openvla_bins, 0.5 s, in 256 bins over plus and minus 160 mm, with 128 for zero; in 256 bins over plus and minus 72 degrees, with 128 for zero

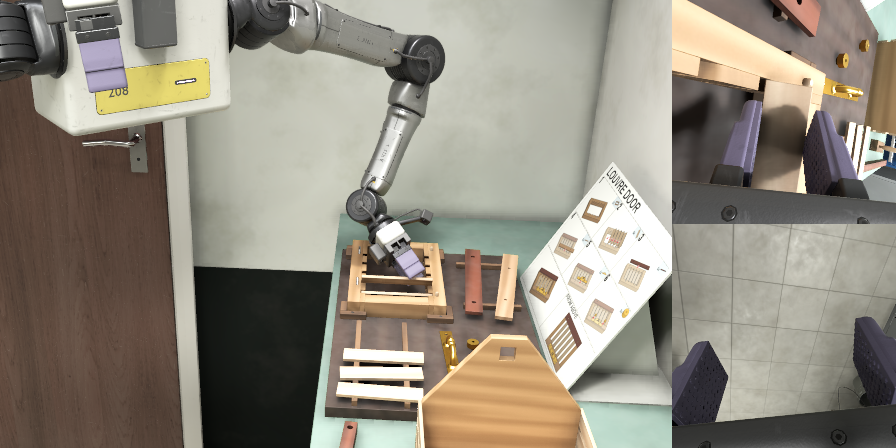R -248 -164 887, 11 94 33, 28 29 -91, 94. L 158 101 1682, 54 78 -32, -2 -37 -93, 33. Base. Camera 840, 2 -92 -40

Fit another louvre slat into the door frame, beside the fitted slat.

128 128 128 128 128 128 255 128 135 146 128 128 128 131 128 128 128
